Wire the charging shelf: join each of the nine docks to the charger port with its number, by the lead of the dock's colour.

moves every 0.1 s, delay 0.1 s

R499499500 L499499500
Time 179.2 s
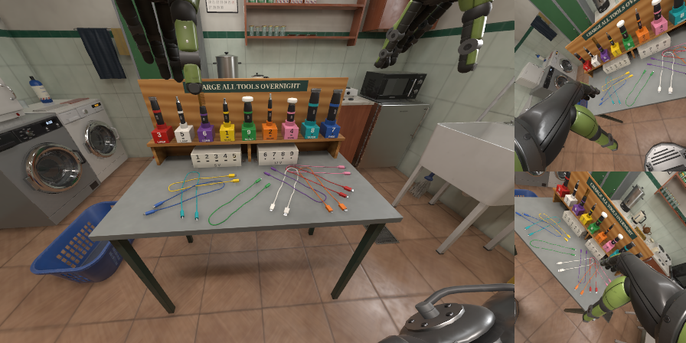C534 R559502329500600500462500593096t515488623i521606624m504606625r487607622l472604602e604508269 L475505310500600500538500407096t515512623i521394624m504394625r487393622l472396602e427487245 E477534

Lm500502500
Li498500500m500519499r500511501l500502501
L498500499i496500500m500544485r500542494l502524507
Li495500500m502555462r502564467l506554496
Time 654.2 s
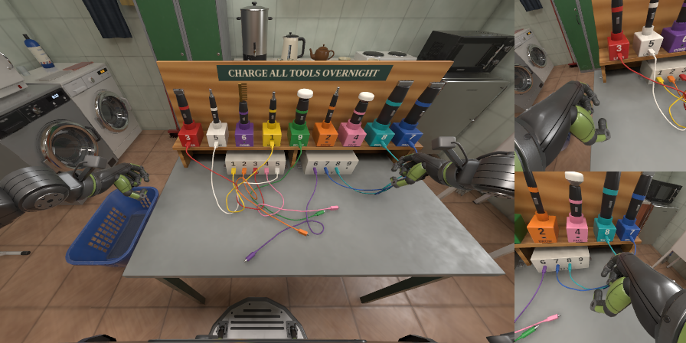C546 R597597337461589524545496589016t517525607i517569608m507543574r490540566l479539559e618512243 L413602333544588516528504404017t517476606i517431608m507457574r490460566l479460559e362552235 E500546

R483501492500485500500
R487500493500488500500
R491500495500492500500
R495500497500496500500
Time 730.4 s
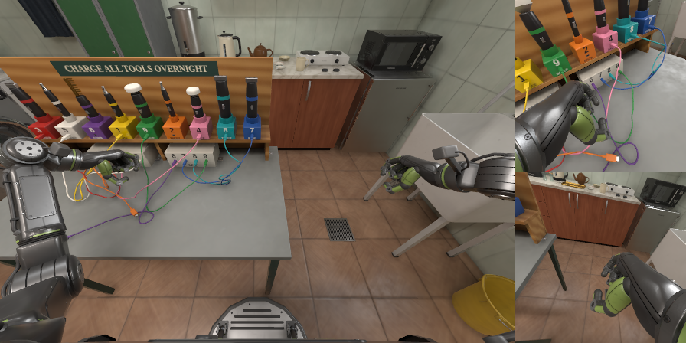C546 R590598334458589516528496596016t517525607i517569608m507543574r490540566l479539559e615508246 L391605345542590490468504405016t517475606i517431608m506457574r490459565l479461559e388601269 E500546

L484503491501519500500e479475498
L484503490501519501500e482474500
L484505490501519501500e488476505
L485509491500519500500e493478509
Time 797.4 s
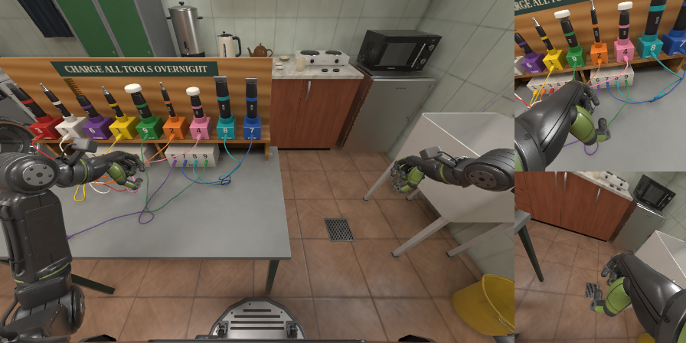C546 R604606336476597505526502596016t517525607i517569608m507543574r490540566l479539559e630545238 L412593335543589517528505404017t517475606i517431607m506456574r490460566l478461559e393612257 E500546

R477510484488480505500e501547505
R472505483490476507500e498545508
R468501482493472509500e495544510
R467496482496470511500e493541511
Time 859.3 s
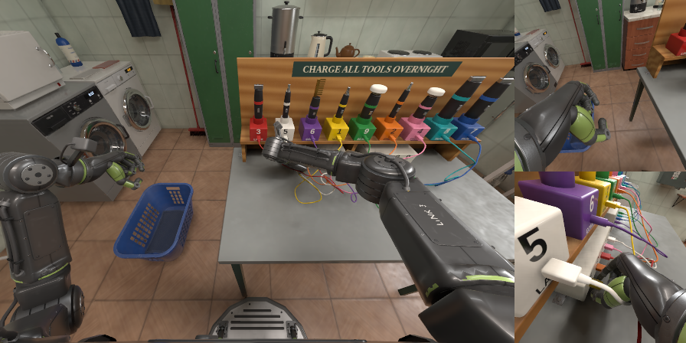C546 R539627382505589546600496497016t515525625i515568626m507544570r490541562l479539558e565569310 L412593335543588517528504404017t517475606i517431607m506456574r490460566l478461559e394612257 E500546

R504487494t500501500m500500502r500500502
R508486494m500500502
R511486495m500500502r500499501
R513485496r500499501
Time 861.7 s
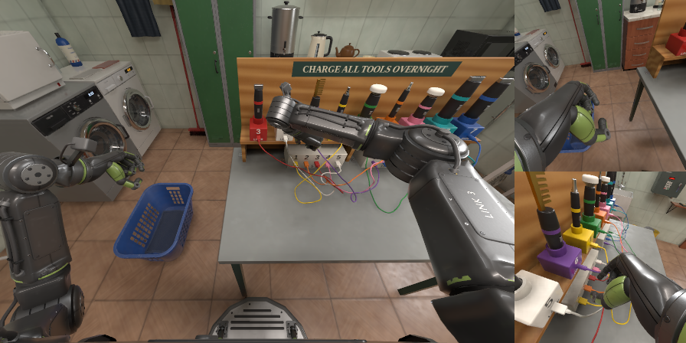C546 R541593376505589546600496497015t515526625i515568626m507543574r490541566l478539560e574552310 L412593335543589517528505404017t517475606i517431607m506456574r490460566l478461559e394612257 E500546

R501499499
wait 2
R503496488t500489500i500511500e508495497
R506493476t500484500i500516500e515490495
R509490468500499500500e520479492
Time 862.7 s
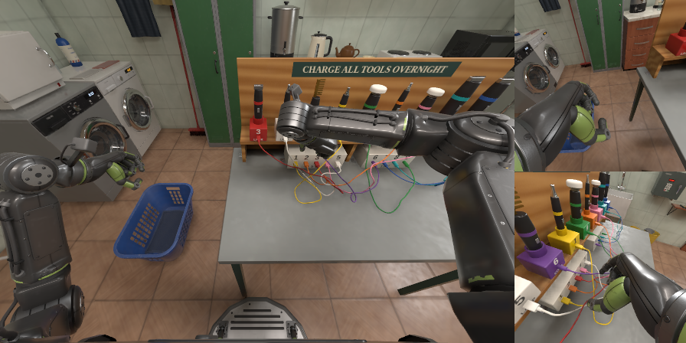C546 R547588358502589546600496504039t515510625i515584626m507543574r490541566l478539560e590541302 L412594335543588517528505404017t517475606i517431607m506456574r490460566l478461559e394612257 E500546

R522499484499483500500
R522500488500481500500
R521500489500481500500
R521500489500481500500
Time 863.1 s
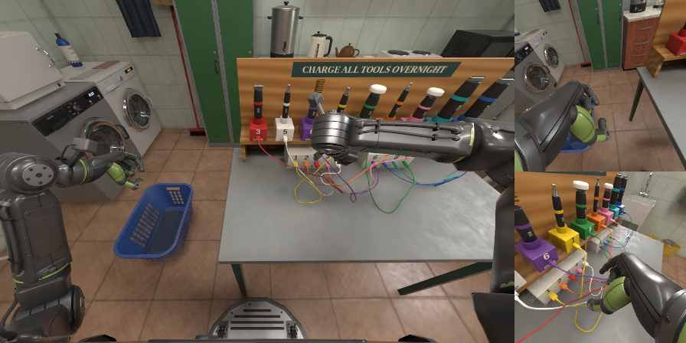C546 R555588351489589545595496531039t515510625i515584626m507543574r490541566l478539560e607542290 L412594335543589517528504404017t517475606i517431607m506456574r490460566l478461559e393612257 E500546

R521500489500481500500
R521500488500481500500
R520500488500481500500
R521500489500481500500
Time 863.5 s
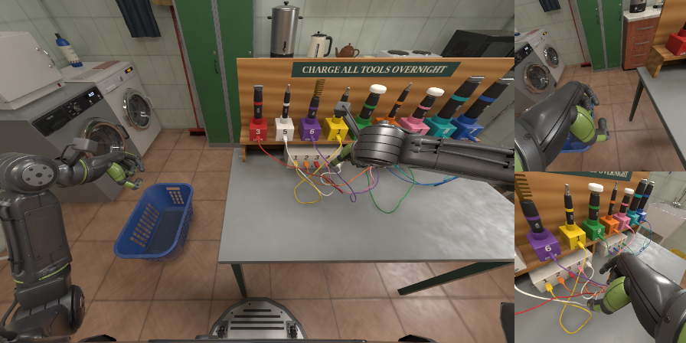C546 R563589346477589539582496557039t515510625i515584626m507543574r490541566l478539560e621545271 L412594335543588517528505404017t517475606i517431607m506456574r490460566l478461559e393612257 E500546

R521500490500482500500
R520500489501482500500
R520500489501481500500
R520501489500481499500
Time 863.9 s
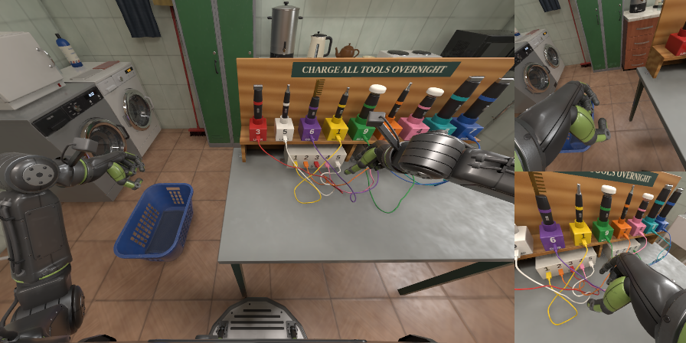C546 R572589341467589532563496578039t515510625i515584626m507543574r490541566l478539560e628550251 L412594335543589517528505404017t517475606i517431607m506456574r490460566l478461559e393612257 E500546

R520501490500481499500
R518500491500482500500
R517499492500484500500
R513499493500487500500
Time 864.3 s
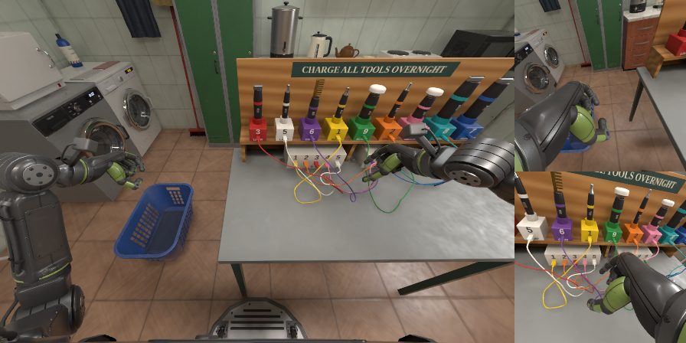C546 R580590337459589521539496592039t515510625i515584626m507543574r490541566l478539560e630553238 L412593335543589517528505404017t517475606i517431607m506456574r490460566l478461559e393612257 E500546

R509500495500491500500
R504500497
R501499499500499499500
hold
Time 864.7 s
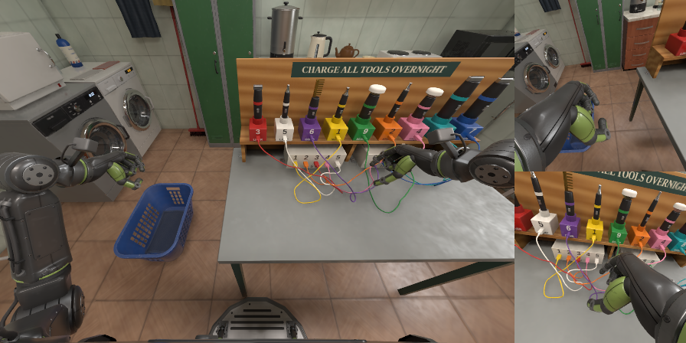C546 R583590335457589516529496596039t515510625i515584626m507543574r490541566l478539560e630554235 L412593335543589517528505404017t517475606i517431607m506456574r490460566l478461559e393612257 E500546

hold
hold
R499499499
R498499499
R498499500
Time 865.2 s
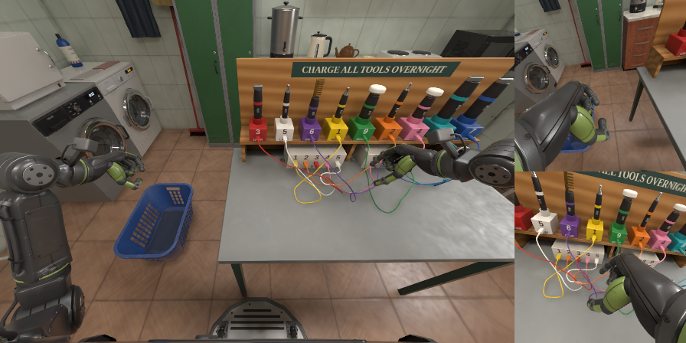C546 R583590335458589516529496596039t515510625i515584626m507543574r490541566l478539560e630554235 L412593335543589517528505404017t517475606i517431607m506456574r490460566l478461559e393612257 E500546

hold
hold
hold
hold
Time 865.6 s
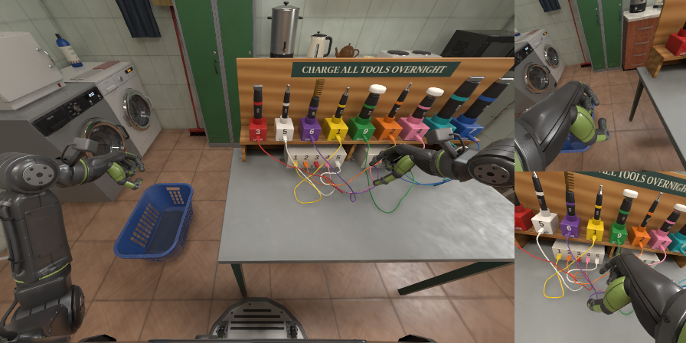C546 R583590335458589516529496596039t515510625i515584626m507543574r490541566l478539560e630554235 L412593335543589517528505404017t517475606i517431607m506456574r490460566l478461559e393612257 E500546

hold
hold
hold
hold
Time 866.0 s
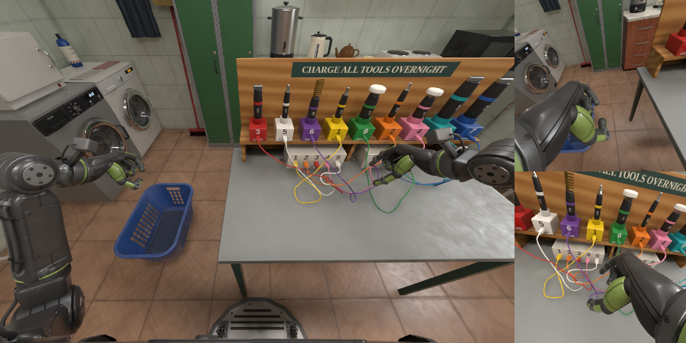C546 R583590335458589516529496596039t515510625i515584626m507543574r490541566l478539560e630554235 L412593335543589517528505404017t517475606i517431607m506456574r490460566l478461559e393612257 E500546

hold
hold
hold
hold
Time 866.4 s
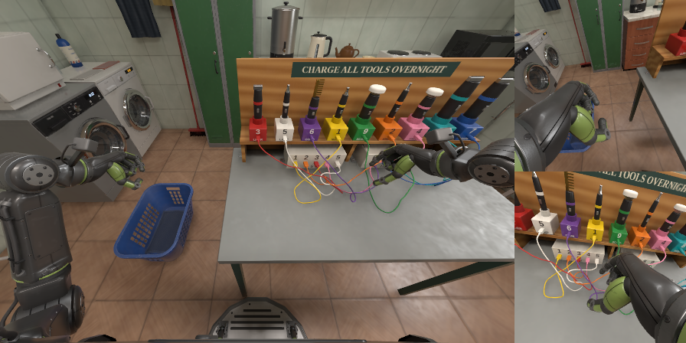C546 R583590335458589516529496596039t515510625i515584626m507543574r490541566l478539560e630554235 L412593335543589517528505404017t517475606i517431607m506456574r490460566l478461559e393612257 E500546

done
